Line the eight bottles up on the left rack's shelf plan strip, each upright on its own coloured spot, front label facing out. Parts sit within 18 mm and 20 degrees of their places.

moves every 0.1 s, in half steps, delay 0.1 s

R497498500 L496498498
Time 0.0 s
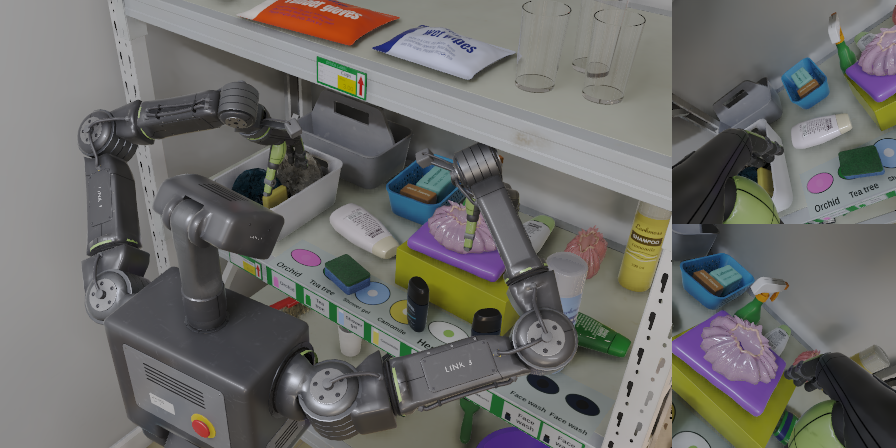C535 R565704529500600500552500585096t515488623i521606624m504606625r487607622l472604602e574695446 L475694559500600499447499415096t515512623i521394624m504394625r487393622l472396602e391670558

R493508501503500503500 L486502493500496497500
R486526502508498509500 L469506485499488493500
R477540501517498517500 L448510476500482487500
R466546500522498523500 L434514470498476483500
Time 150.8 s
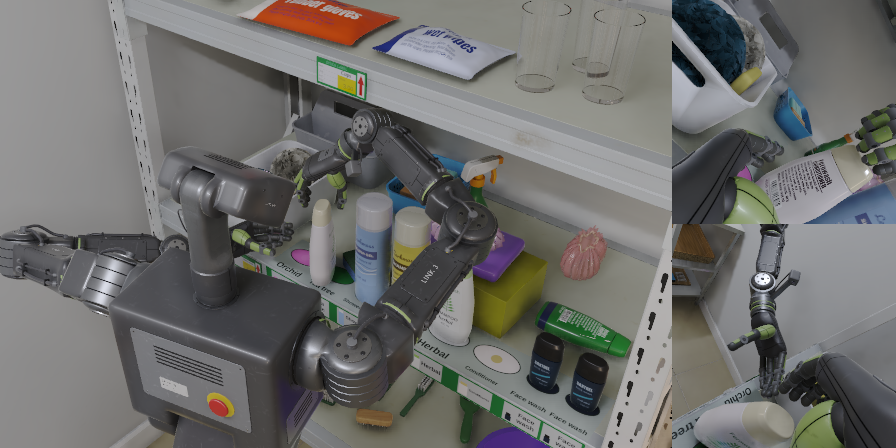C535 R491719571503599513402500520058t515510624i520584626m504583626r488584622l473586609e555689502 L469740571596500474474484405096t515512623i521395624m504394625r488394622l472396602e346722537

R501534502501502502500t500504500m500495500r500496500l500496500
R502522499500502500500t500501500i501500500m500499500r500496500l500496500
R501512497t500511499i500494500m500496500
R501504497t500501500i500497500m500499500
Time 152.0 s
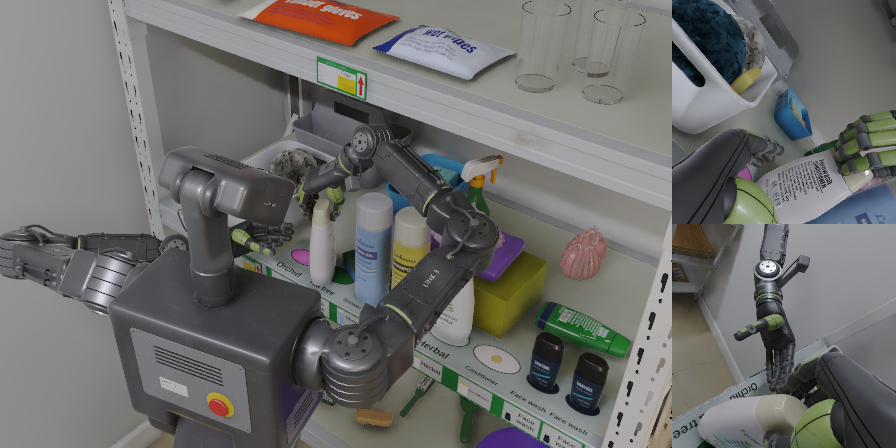C535 R491725572503599513402500522031t516528624i521573625m504575625r488570622l473572609e556692502 L469740571596500474474484405096t515512623i521395624m504394625r488394622l472396602e346722537

R501492497t503529489i499480495m500487497r500493498l500497500
R499484496
R499474496
R499464496t501530488r501496499
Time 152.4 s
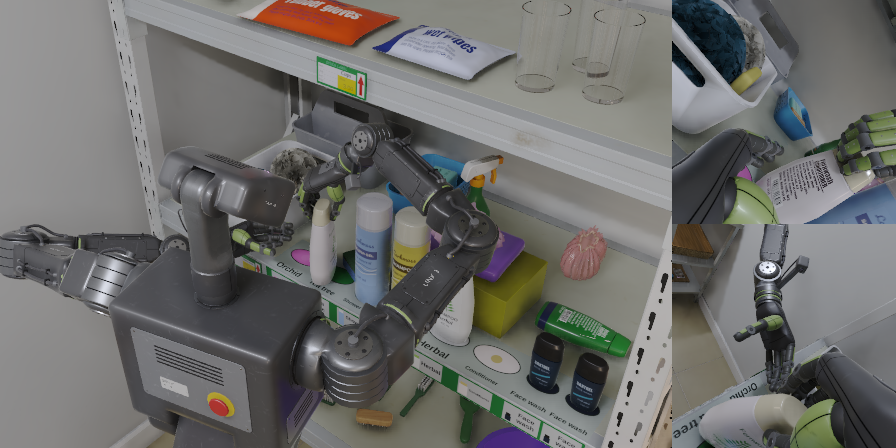C535 R491723572503599513402500522030t517527624i521572625m503573625r487567621l473569609e555691502 L469740571596500474474484405096t515512623i521395624m504394625r488394622l472396602e346722537

R502466496
R502470496e494482499
R501480497
hold
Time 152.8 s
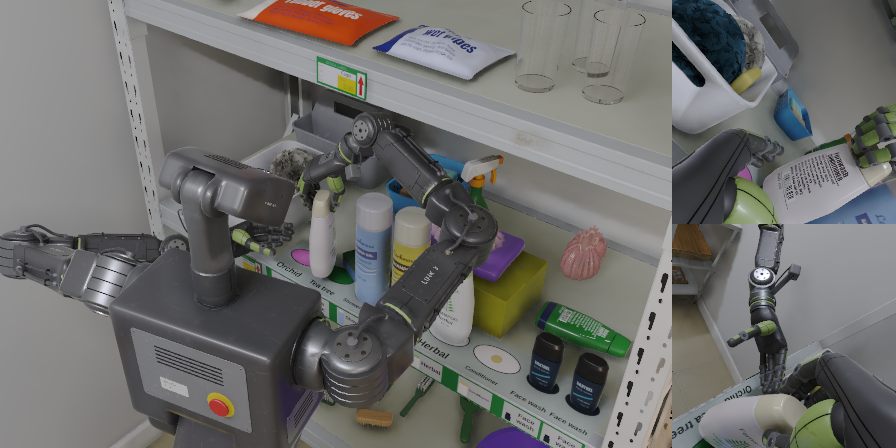C535 R491718572503599513402500522030t517527624i521572625m503573625r488567621l473569609e555688502 L469740571596500474474484405096t515512623i521395624m504394625r488394622l472396602e346722537

hold
hold
R503494493t500531487
R500482483
R500470468501502502500
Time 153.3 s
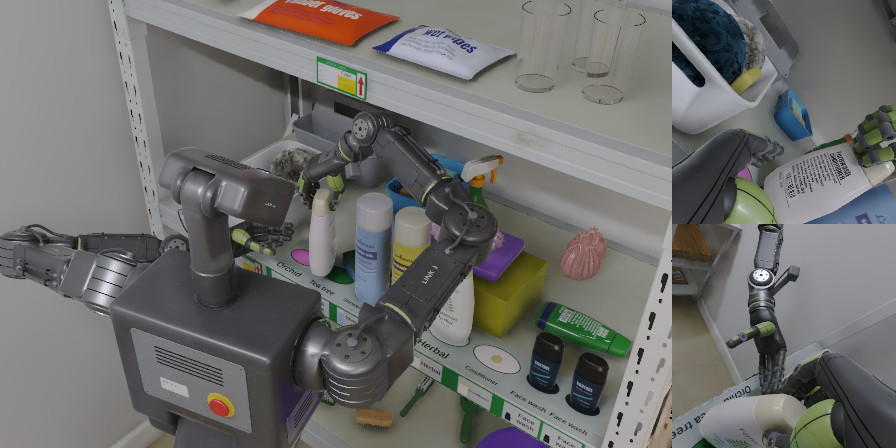C535 R491717571503599513402500522030t517527624i521572625m503573625r488567621l473569609e555688502 L469740571596500474474484405096t515512623i521395624m504394625r488394622l472396602e346722537

R501470444501506502500
R504480420500510500500t499530487m501489496
R508486402500514500500e552482441
R516490395500520500500e555482428
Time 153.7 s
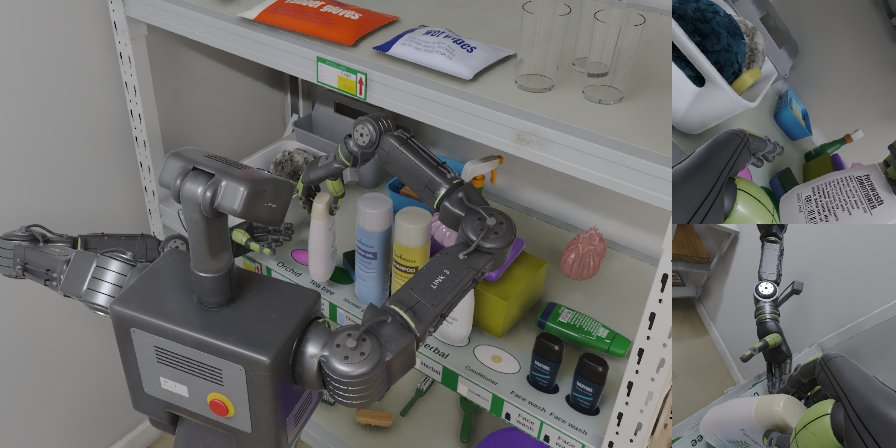C535 R492714556504599514404500528030t516527624i521572625m504573625r488567621l473569609e564685492 L469740571596500474474484405096t515512623i521395624m504394625r488394622l472396602e346722537

R526490395500524500500e556486418
R535490399498528501500e551488412
R551486407498536501500e547488402
R566484419498542501500e543494396
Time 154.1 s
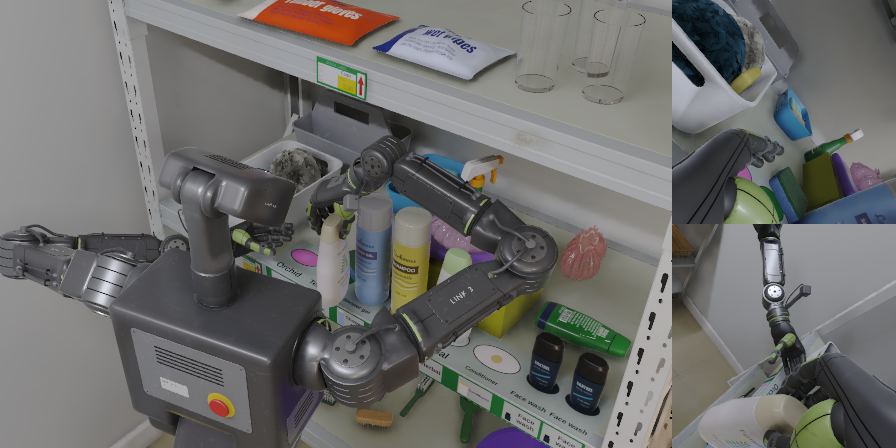C535 R498712537506599513411500545030t516527624i521572625m504573625r488567621l473569609e573683478 L469740571596500474474484405096t515512623i521395624m504394625r488394622l472396602e346722537

R575482432498546501500e534498397
R578482444498548501500e526502403
R577484450500550500500e519506410
R577484453499550498500e515510415
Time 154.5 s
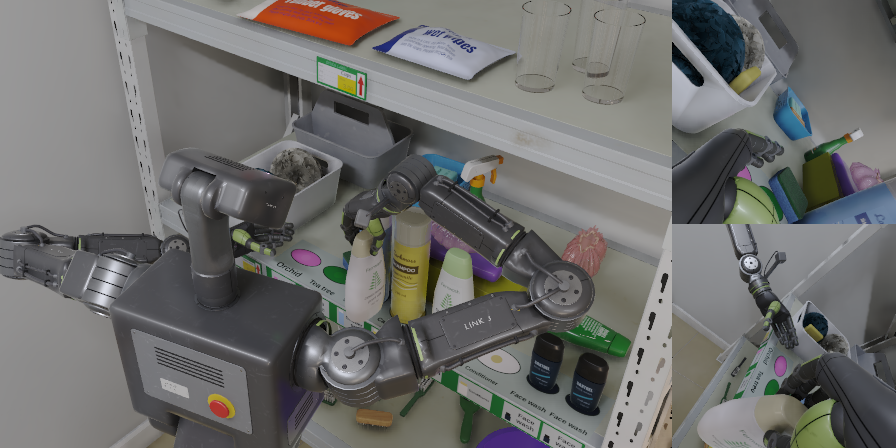C535 R516710522510599509435499576030t516527623i521572625m504573625r488567621l473569609e582683451 L469740571596501474474484405096t515512623i521395624m504394625r488394622l472396602e346723537

R576486455499548498500e508512422
R576488458498548501500e503516430
R572490460498548501500e502518436
R572492460499548498500
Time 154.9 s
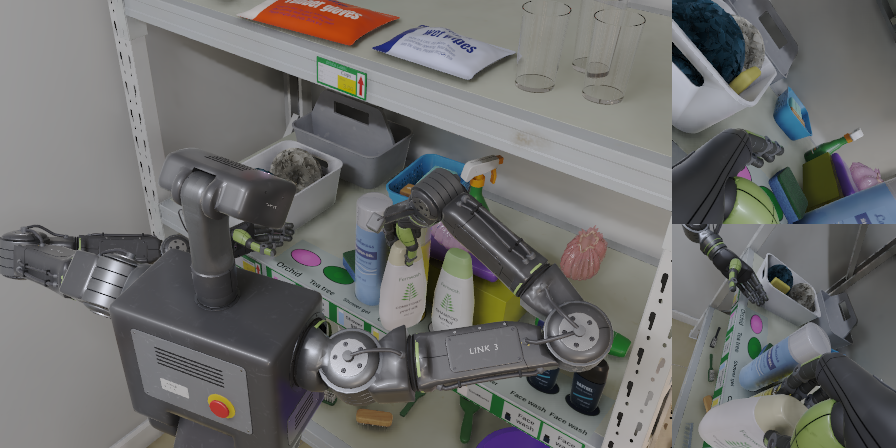C535 R533708513512599505467499594030t516527623i521572625m504573625r488567621l473569609e583687435 L469740571596501474474484405096t515512623i521395624m504394625r488394622l472396602e346723537

R572496463499548498500
R571496466499548498500
R573498472499550498500
R574500477499550498500
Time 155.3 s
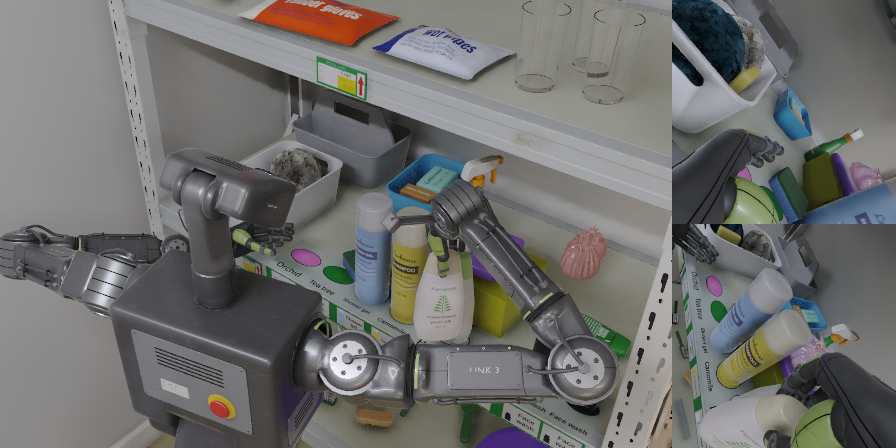C535 R549708506513599500503500600030t516527623i521572625m504573625r488567621l473569609e582691425 L469740571596501474474484405096t515512623i521395624m504394625r488394622l472396602e346723537

R574502484499550498500
R574504491497550499500
R575508500500550500500
R571516508499550498500
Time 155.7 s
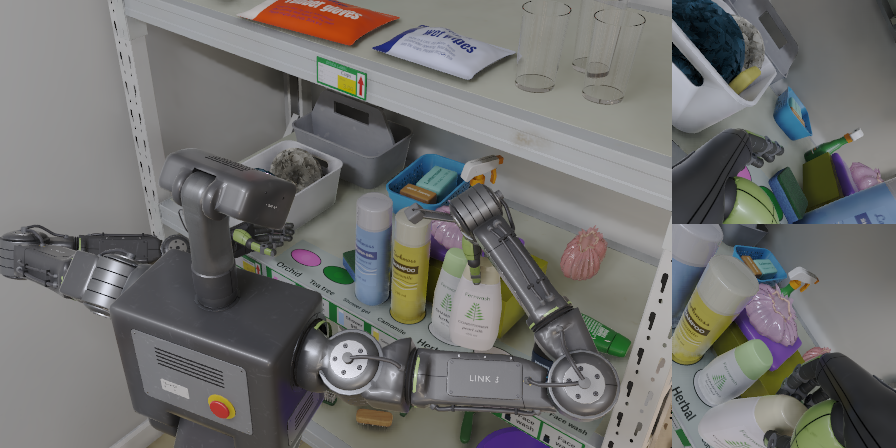C535 R563709504512599495535501594030t516527623i521572625m504573625r488567621l473569609e582693422 L469740571596501474474484405096t515512623i521395624m504394625r488394622l472396602e346723537

R563528518499544498500
R549540525499536498500
R527546518501522497500
R507542507
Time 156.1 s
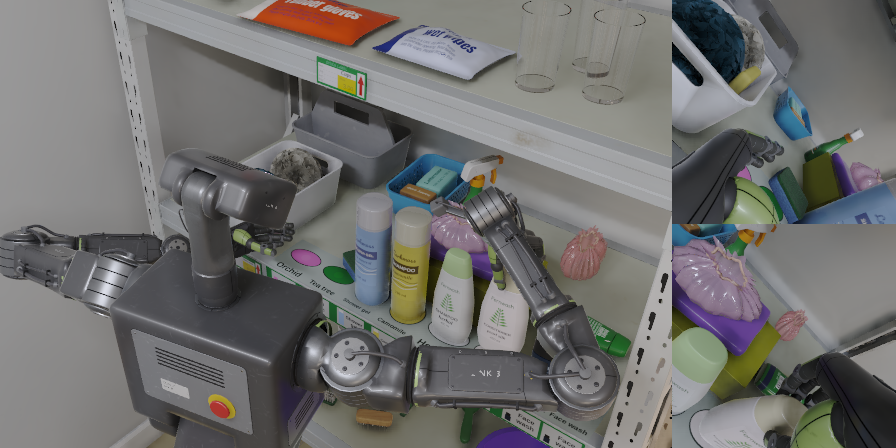C535 R576717508510599491562501579030t516527623i521572625m504573625r488567621l473569609e583694425 L469740571596501474474484405096t515512623i521395624m504394625r488394622l472396602e346723537

R497524499
hold
hold
hold
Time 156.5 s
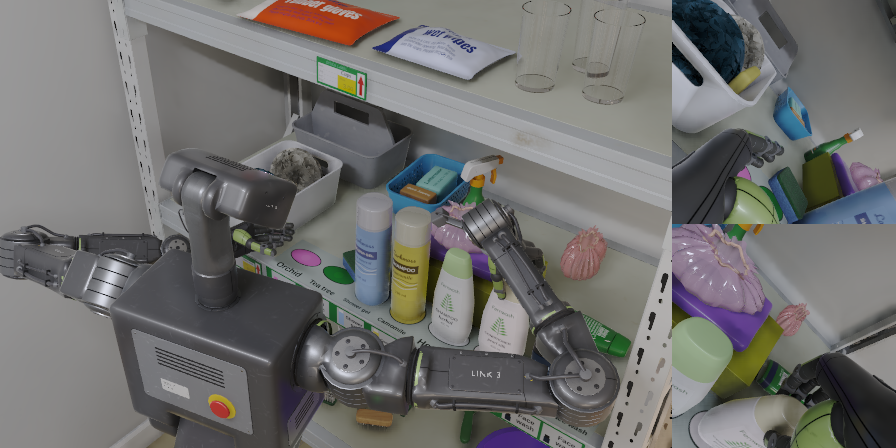C535 R576722509510599491562500578030t516527623i521572625m504573625r488567621l473569609e583696424 L469740571596501474474484405096t515512623i521395624m504394625r488394622l472396602e346723537

hold
hold
R496494498
R494494499
Re500494500
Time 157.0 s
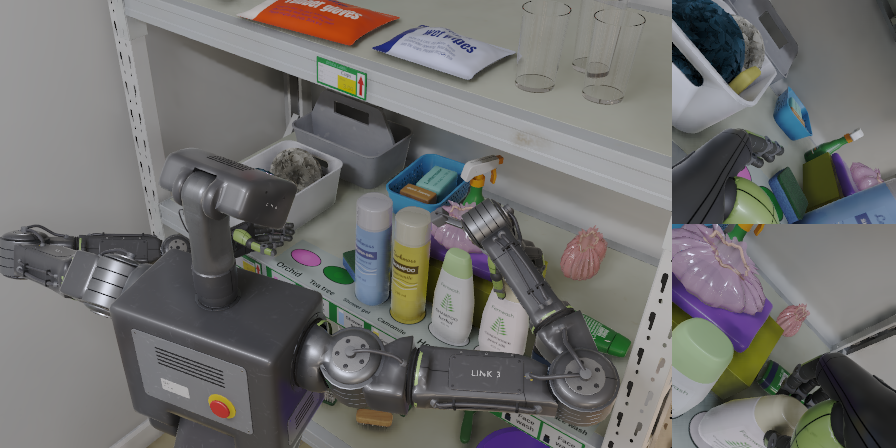C535 R576722509510599491562500578030t516527623i521572625m504573625r488567621l473569609e583696424 L469740571596501474474484405096t515512623i521395624m504394625r488394622l472396602e346723537

R497494499
hold
hold
hold
R496498498
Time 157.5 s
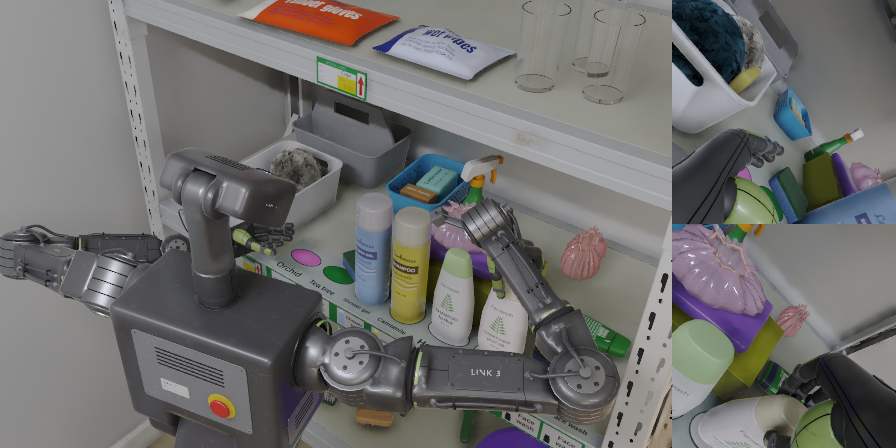C535 R576722509510599491562500578030t516527623i521572625m504573625r488567621l473569609e583695424 L469740571596501474474484405096t515512623i521395624m504394625r488394622l472396602e346723537

R494500495
R494504495
R495506496
R498506497
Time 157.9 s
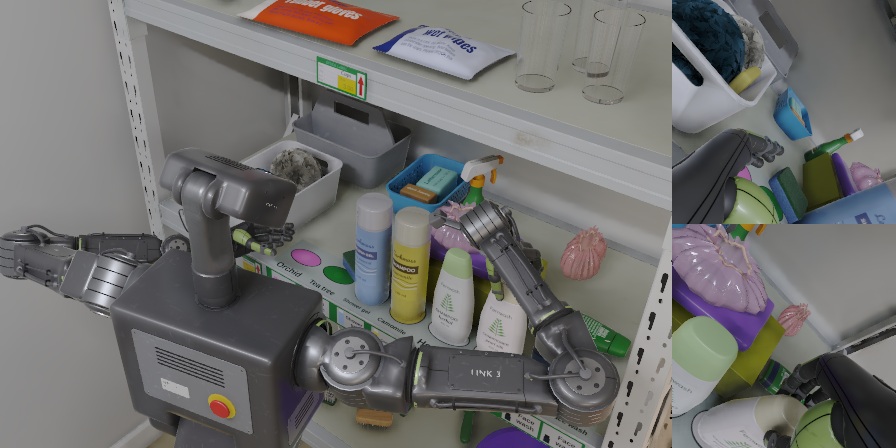C535 R575724508510599491562500578030t516527623i521572625m504573625r488567621l473569609e583696424 L469740571596501474474484405096t515512623i521395624m504394625r488394622l472396602e346723537

R499506498
R497506499499500498500
R498494497500500500500
R499494498
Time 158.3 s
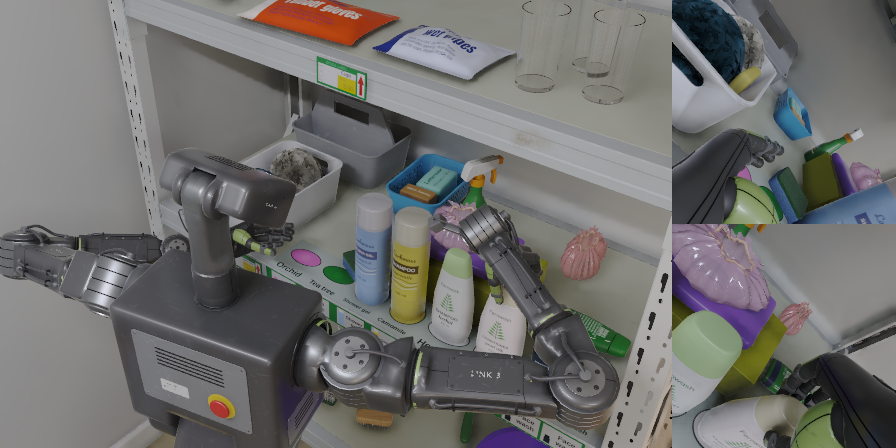C535 R575725508511599491562500578030t516527623i521572625m504573625r488567621l473569609e583696424 L469740571596501474474484405096t515512623i521395624m504394625r488394622l472396602e346723537

R500496500500500500500t499531488m501488496r500497500
hold
hold
Rt501531488i499483496r501495499
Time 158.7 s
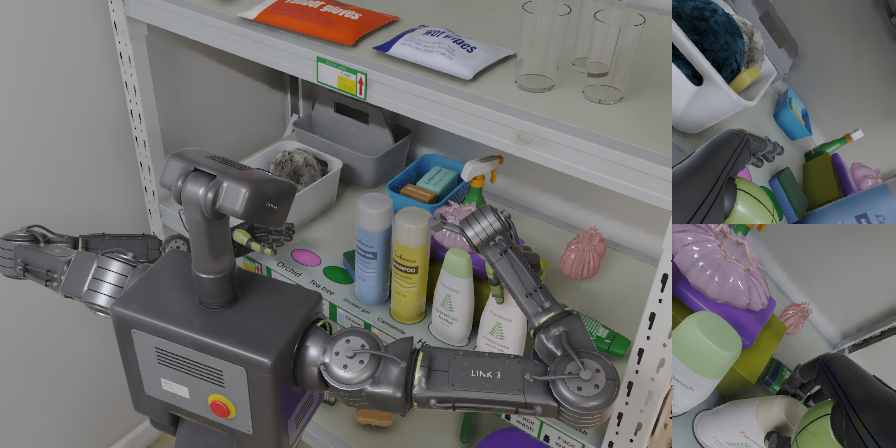C535 R576725509511599491562500578030t514527624i521571625m504573625r487568622l473569609e583696424 L469740571596501474474484405096t515512623i521395624m504394625r488394622l472396602e346723537

R498498497t501527491i499485497m500490497r501496499
Rt500512497i500494499m500496499r500498500
R496496498t500499500i500501500m500501500r500501500l500501500
Rt500498500i500503500m500503500r500503500l500503500
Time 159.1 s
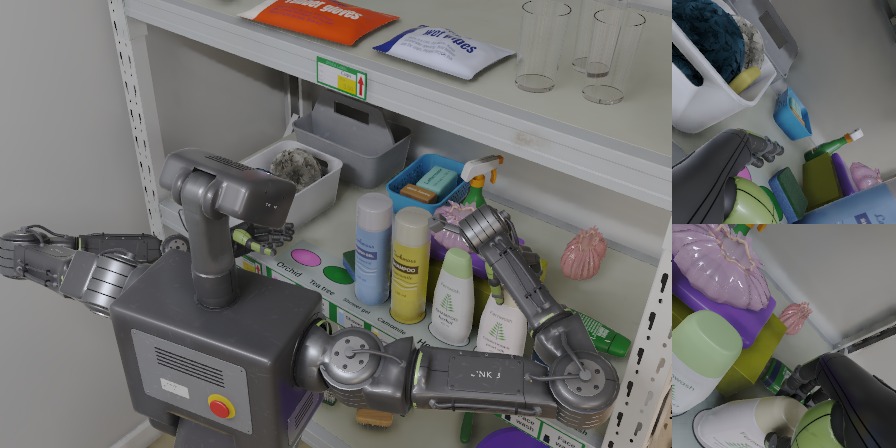C535 R576725508511599491562500578032t514525624i521571625m504573625r487568622l473569609e583696424 L469740571596501474474484405096t515512623i521395624m504394625r488394622l472396602e346723537

Rt500496500i500505500m500505500r500505500l500505500
R499498498t500487500i500511500m500510500r500510500l500511500
Rt501489500i500507500m500506500r500511500l500510500
Rt501493500i500502500m500502500r500507500l500507500
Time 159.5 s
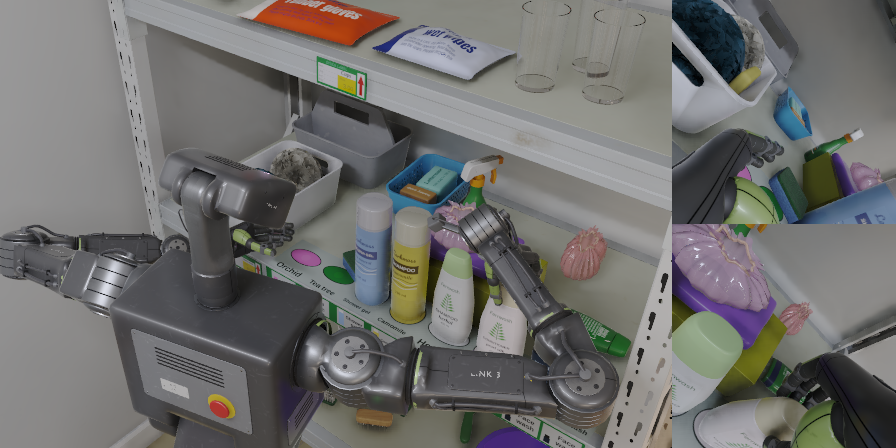C535 R575725508511599491562500578049t514516624i521580625m504581626r487576622l473578610e583696424 L469740571596501474474484405096t515512623i521395624m504394625r488394622l472396602e346723537

Ri500499500
hold
Rt500501500m500499500
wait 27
R496478498 L494498492499506506500t500497501i500503501m500504500r500503500l500502501
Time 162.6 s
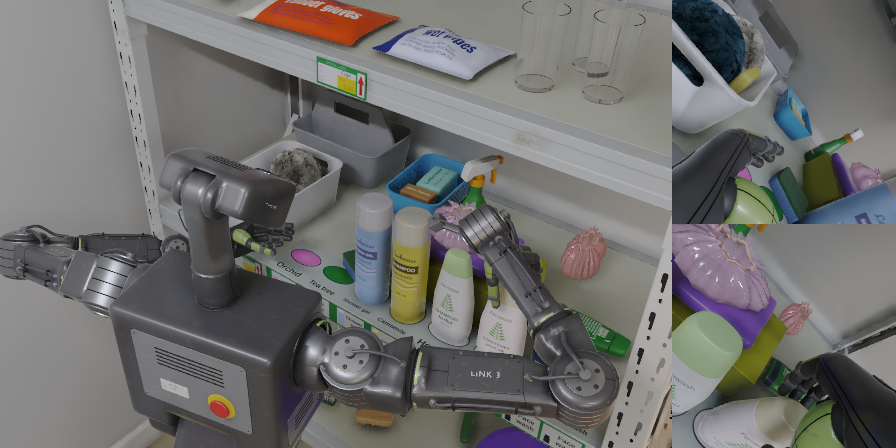C535 R575725508511599491562500578052t515513624i521580625m504581626r487581622l473583610e583696424 L469740571596501474474484405096t515512623i521395624m504394625r488394622l472396602e346723537

R494458502 L492498484501514512500
R492438503 L486496480501518516500
R496430508t500494500i500506500m500506500r500506500l500506500 L483496478500520517500
R521448524505496497500t500482500i500518500m500518500r500518500l500513497 L484494477498520516500
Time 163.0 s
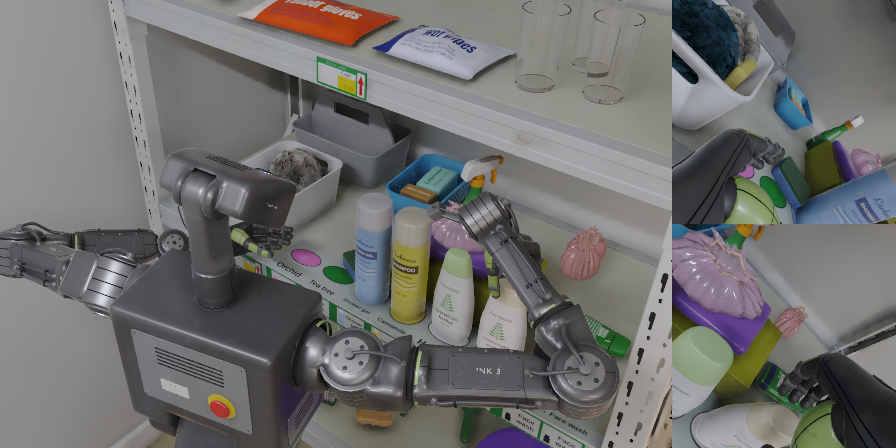C535 R575715509511599491562500578052t515513624i521581625m504581626r487581622l473583610e583692428 L467740568593509464466481408096t515509624i521397625m504398625r488397622l472398603e344719535

R553476542507494493500t500480500m500519499r500520499l500514495 L486496480499518513500
R572500545509494492500i500513500r500513499l500510496 L494496487500512507500
R578516544508494490500m500505500l499508497
R577534535504494492500
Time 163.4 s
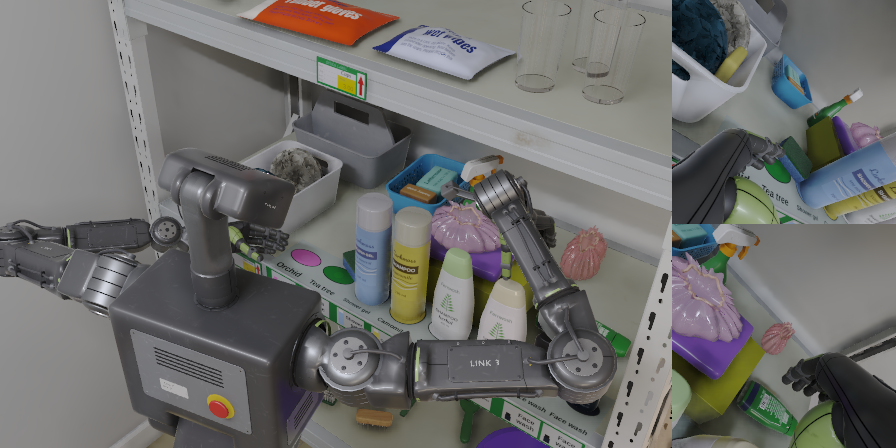C535 R586711518515599496559494580093t515493624i521601626m504600625r487601622l473597606e583693431 L465740564588516454458478412096t515509624i521398625m504398625r488397622l472398603e343718534

R570550525
R566564515499498503500
R563574510499500506500e501512497
R561580507499500506500
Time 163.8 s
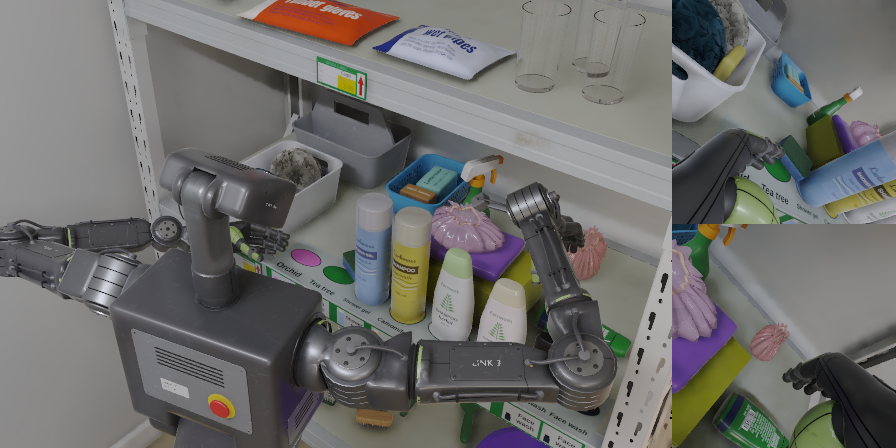C535 R601723524515599497557494582094t515492624i521601626m504601626r487601621l472601604e584696431 L465740564588516454458478412096t515509624i521398625m504398625r488397622l472398603e343718534

R557580505499502506500
R552576501497502507500
R544566501498502504500
R534552501499504503500
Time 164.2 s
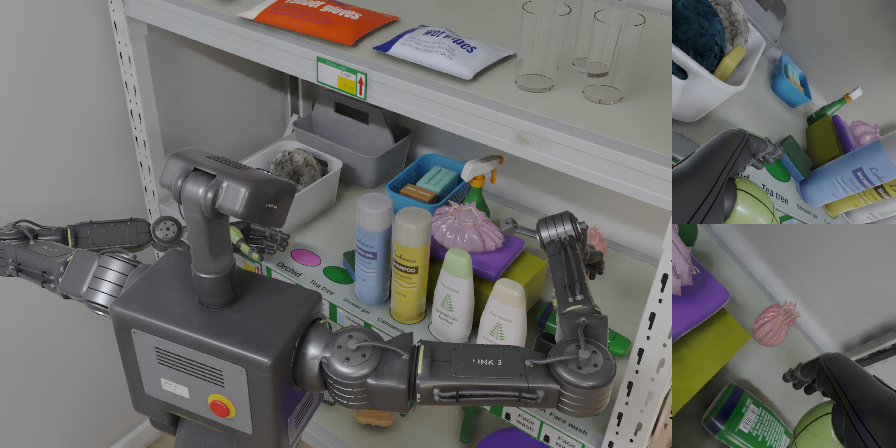C535 R613740525510599494558499582094t515492624i521601626m504601626r487601621l472601604e584699432 L465740564588516454458478412096t515509624i521398625m504398625r488397622l472398603e343718534

R526538499499504503500
R513520498
hold
hold
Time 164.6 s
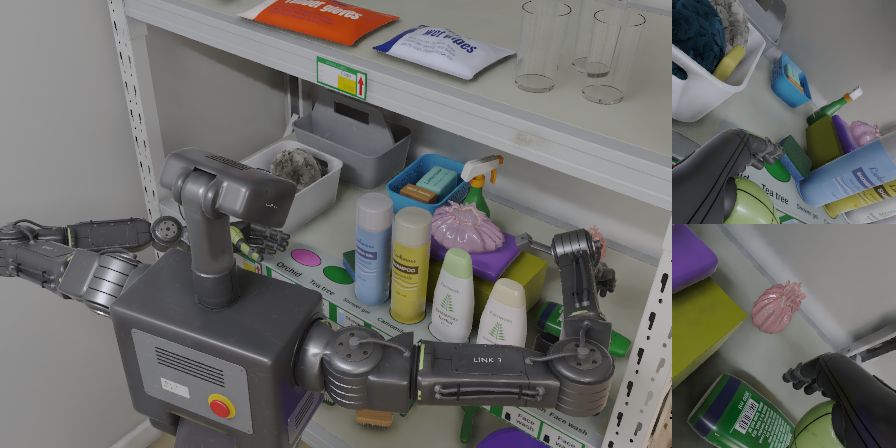C535 R618747526508599494559500580094t515492624i521601626m504601626r487601621l472601604e584700433 L465740564588516454458478412096t515509624i521398625m504398625r488397622l472398603e343718534

hold
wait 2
L497498499
L496500501
hold
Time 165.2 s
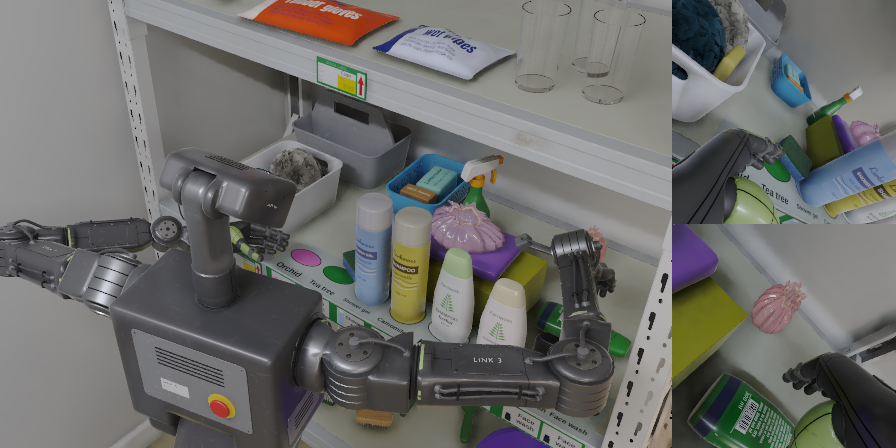C535 R618747526508599494559500580094t515492624i521601626m504601626r487601621l472601604e584700433 L465740564588516454458478412096t515509624i521398625m504398625r488397622l472398603e343718534

hold
hold
R501514497
R501532497
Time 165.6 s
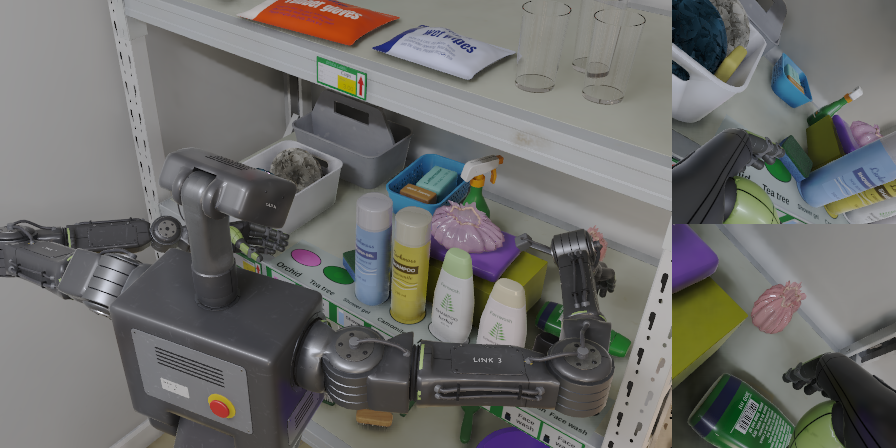C535 R618747526508599494559500581094t515492624i521601626m504601626r487601621l472601604e584701433 L464741564588516454458478412096t515509624i521398625m504398625r488397622l472398603e343718534

R501546497
R502548499t500502501i500498500m500498500r500498500
R502542496t500512502l500499501
R501532497t500505500i500501499m500496500r500495500l500501500
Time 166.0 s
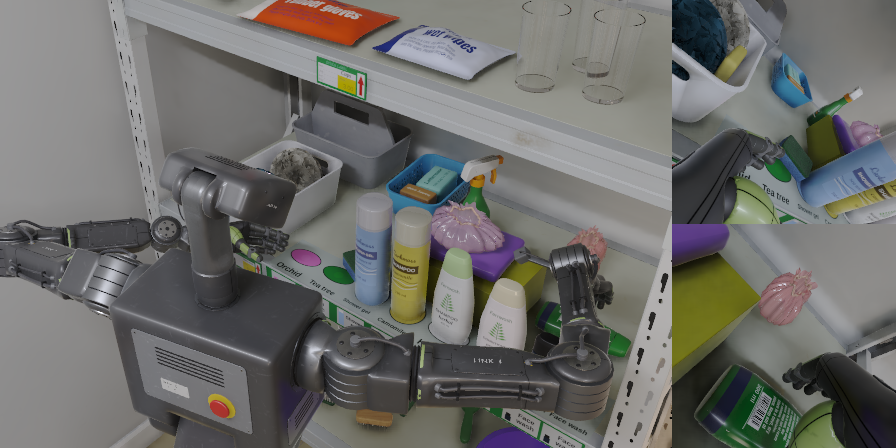C535 R618758525508599494559500581091t515493625i521598627m504600626r487600621l472601604e585703433 L464741564588516454458478412096t515509624i521398625m504398625r488397622l472398603e343718534

R501520497i500503498m500496499l500499500
R499512498i500504498m500497500l500497502
R499504498l500497502
Ri500504498
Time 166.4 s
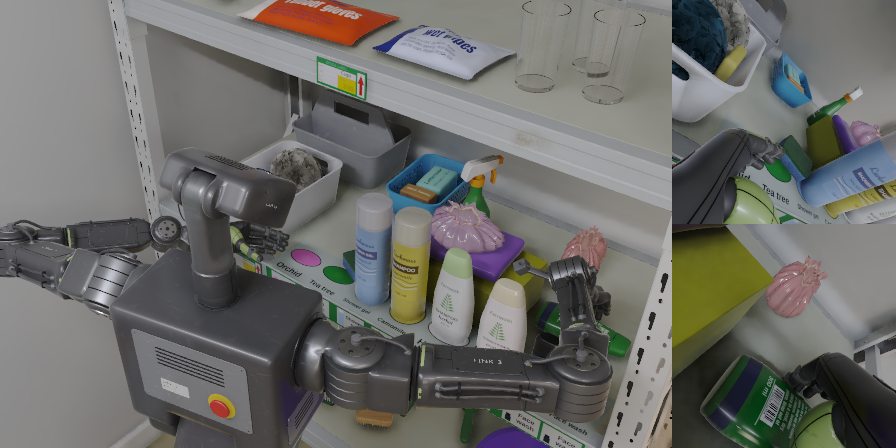C535 R619762525508599494559500580083t515498624i521595627m504596625r487596621l473598606e585704433 L464741564588516454458478412096t515509624i521398625m504398625r488397622l472398603e343718534

Ri500504498
Rt500512500i500509498m500488500r500488500l500491503
Rl500488502
Rt500512500m500488500r500488500l500488501
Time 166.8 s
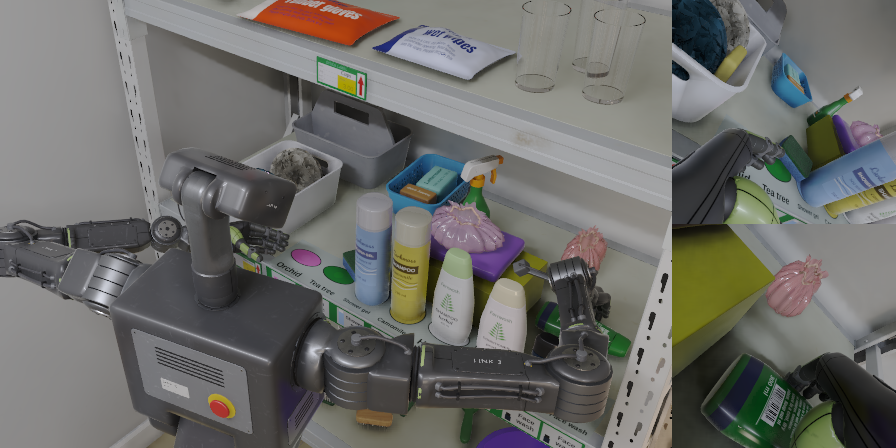C535 R619762525508599494559500580076t515503625i521599626m504589626r487589622l473590609e585704433 L464741564588516454458478412096t515509624i521398625m504398625r488397622l472398603e343718534

Ri500499500m500498499r500504500l499504499
Rt501527498i500487503m501494499r500506500l499510498
Rt502544492i500479503m501489498
R499494498t502545490i500480502m501484498r501499500
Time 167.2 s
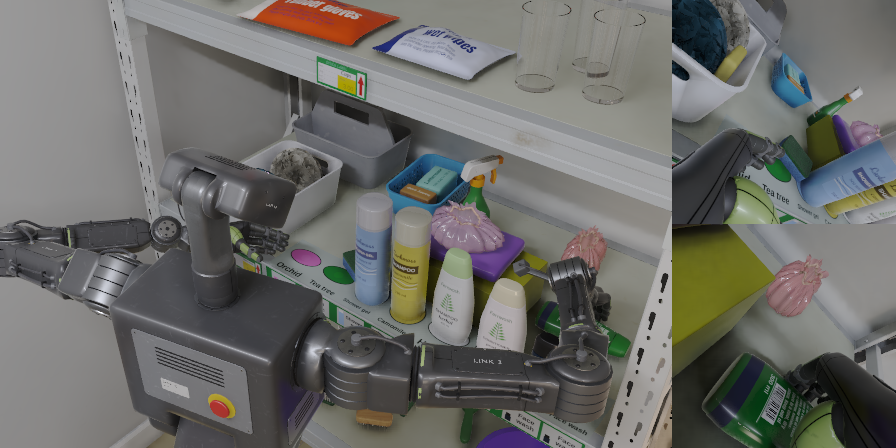C535 R619762525508599494559500581069t516508625i521595627m504590625r487591622l472591609e585704433 L464741564588516454458478412096t515509624i521398625m504398625r488397622l472398603e343718534

R499488498t502545488i499479501m500480497r501493500l500501500
R499480498t503545488i499480501e500488500 Le500502500
R497468499t504546487i499482500r500494500
R497464499t504547487m501483497r499500500
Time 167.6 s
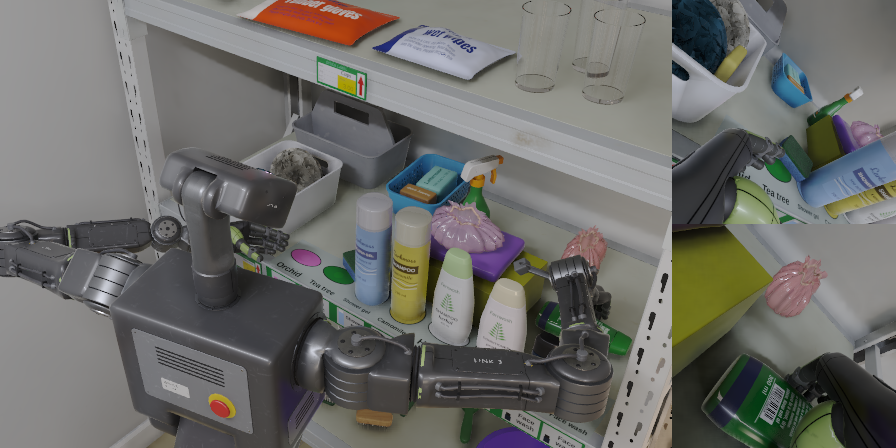C535 R619760525508599494559500580066t515508625i521591628m503588625r488587622l473591609e584702433 L465741564588516454458478412096t515509624i521398625m504398625r488397622l472398603e343718534

R497468499
R497476499t500544488m501481497r501496500
Rm501480497r501493500
hold
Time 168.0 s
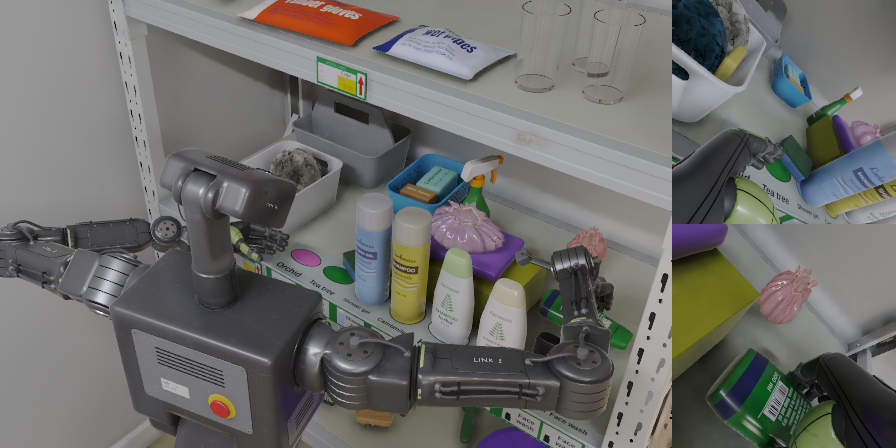C535 R619755525508599494559500580065t517511625i520591627m504590625r487589622l472591609e584702433 L465740564588516454458478412096t515509624i521398625m504398625r488397622l472398603e343718534

hold
R497478499501498494500
R497456502502494489500
R497432509504490478500t499543488r501495500
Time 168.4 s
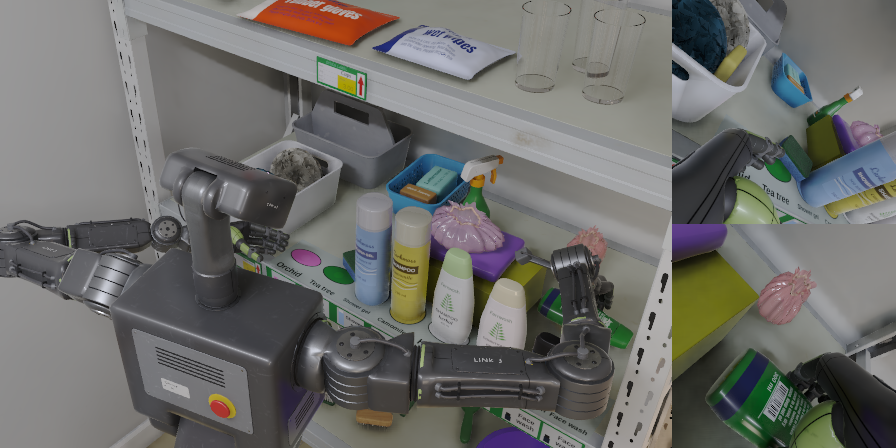C535 R619753525511599494558498581065t517511625i520591627m504590625r487588622l472591609e584701432 L465741564588516454458478412096t515509624i521398625m504398625r488397622l472398603e343718534

R494420516506484469500
R487412523507478461500
R479410529510476457500t498543488i501484501r500494500
R469408536510474457500
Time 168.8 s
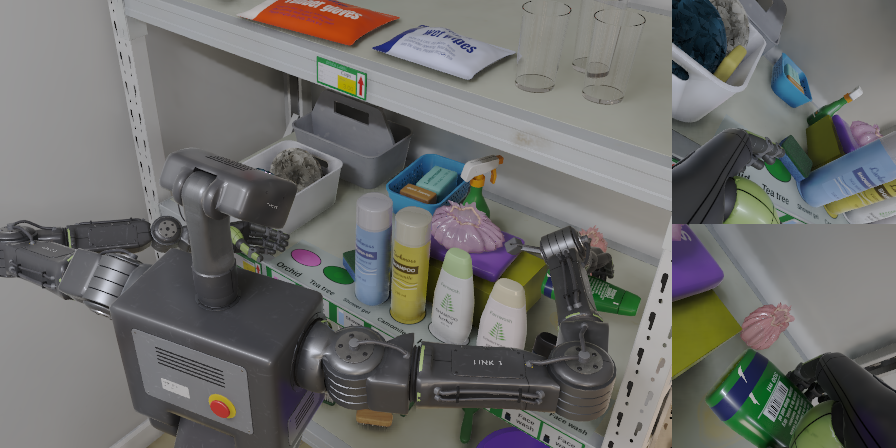C535 R618736530535594502545481587065t517510625i520591627m504590625r488588622l472591609e584700430 L465741564588516454458478412096t515509624i521398625m504398625r488397622l472398603e343718534

R459412540510474457500
R449416542510472457500
R442420542511472459500e500486507
R436424541511472459500
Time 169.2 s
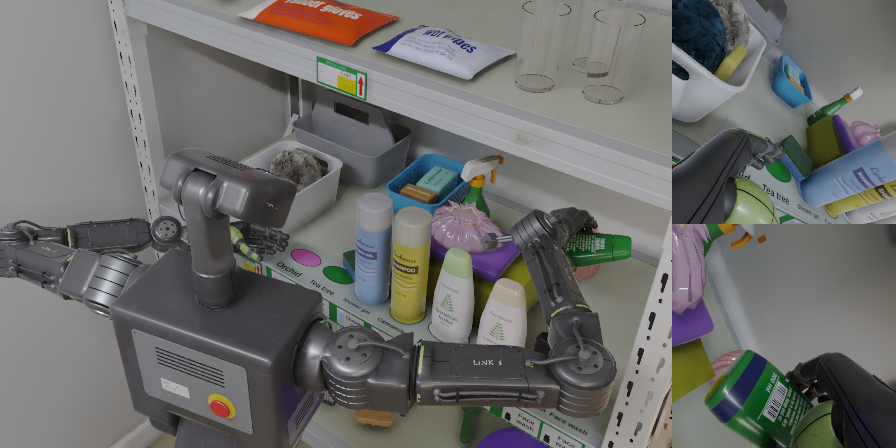C535 R610718539560578518518464592065t516510625i521591628m504590625r488589622l472591609e584697432 L465741564588516454458478412096t515509624i521398625m504398625r488397622l472398603e343718534

R432428542511472459500
R426434541512472460500
R421440537511472463500
R417446535511472463500
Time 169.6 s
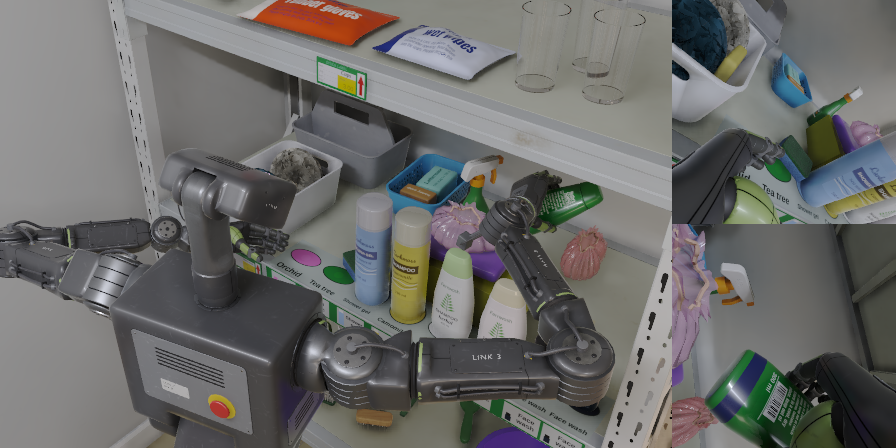C535 R596703549574555538487456589065t516510625i521591628m504590625r488589622l472591609e584696436 L464741564588516454458478412096t515509624i521398625m504398625r488397622l472398603e343718534

R414450534511472463500
R410456532510474464500e500488529
R408462529511474466500e498486533
R404464526511472466500
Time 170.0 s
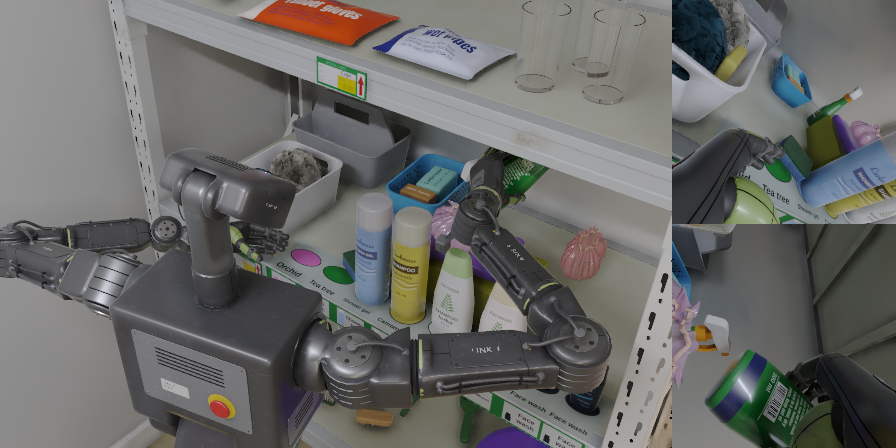C535 R578692557576531557458457580065t516510625i521591628m504590625r488589622l472591609e584694442 L464741564588516454458478412096t515509624i521398625m504398625r488397622l472398603e343718534

R403470525509472467500
R404474522510474469500t498544488r501493500
R403476518513474469500
R400480517513474469500e495496542
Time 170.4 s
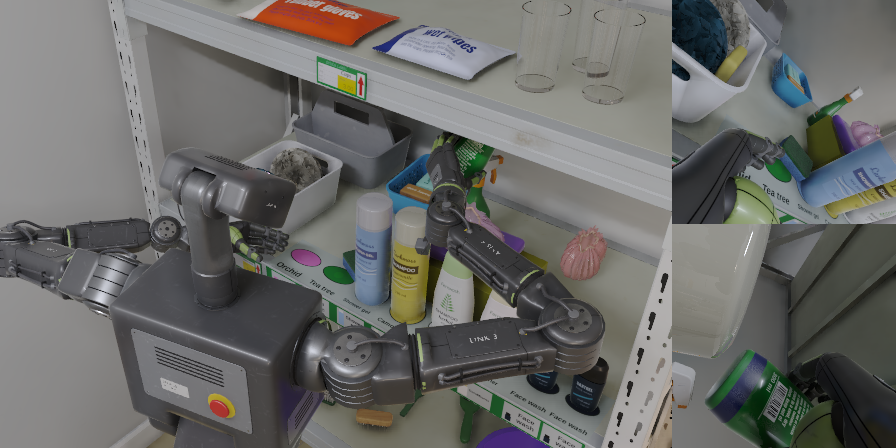C535 R559686562569511571436463567065t516510625i521591628m504590625r488589622l472591609e584694448 L464741564588516454458478412096t515509624i521398625m504398625r488397622l472398603e343718534

R399484515512474468500e493492543
R399490511510474469500
R399494508511474470500
R400500505511474470500
